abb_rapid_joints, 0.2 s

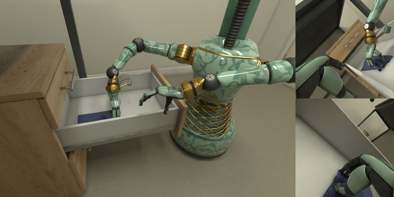R joints 129 79 27 85 -43 -37 -58, 405 -357 336, 5 4 -100, 82 57 6, 28, tips 13 19 104, 18 60 105, 4 60 105. L joints 116 2 66 89 54 15 -110, 422 -171 483, 22 -39 -89, -43 78 -45, 81, tips 13 10 103, 18 -89 104, 3 -89 105. Torso joints 131. Camera 804 -10 820, -73 -36 -59, -47 88 4
T_ROB_R: MoveAbsJ [129.1,78.7,27.4,85.4,-43.1,-37.3,-58.1], vmax, fine, tool0;
T_ROB_R: g_MoveTo 28.0;
T_ROB_R: Set_thumb [13.0,19.3,104.2];
T_ROB_R: Set_index [18.0,59.8,104.9];
T_ROB_R: Set_middle [3.6,59.9,105.2];
T_ROB_L: MoveAbsJ [116.1,2.1,65.7,88.7,54.1,14.7,-109.9], vmax, fine, tool0;
T_ROB_L: g_MoveTo 80.6;
T_ROB_L: Set_thumb [12.7,10.3,103.3];
T_ROB_L: Set_index [17.8,-89.0,104.3];
T_ROB_L: Set_middle [3.5,-89.5,105.3];
Set_torso [130.5];

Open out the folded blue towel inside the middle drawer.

T_ROB_R: MoveAbsJ [129.4,78.8,27.2,85.6,-43.4,-37.4,-57.8], vmax, fine, tool0;
T_ROB_R: g_MoveTo 28.5;
T_ROB_R: Set_thumb [12.8,19.0,104.2];
T_ROB_R: Set_index [18.0,60.0,104.8];
T_ROB_R: Set_middle [3.6,60.8,105.5];
